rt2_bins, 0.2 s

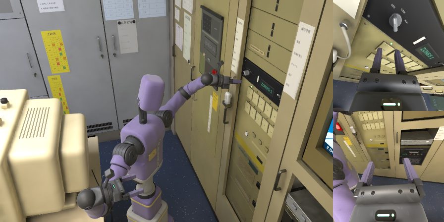R 227 -334 1324, 55 83 -7, 83 -55 2, 68. L 331 461 1404, 74 64 -21, 63 -56 54, 28. Camera 686 -863 2078, -44 72 -54, 86 51 -2

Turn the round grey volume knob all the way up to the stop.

0 128 128 128 128 128 128 0 123 133 140 123 102 136 149
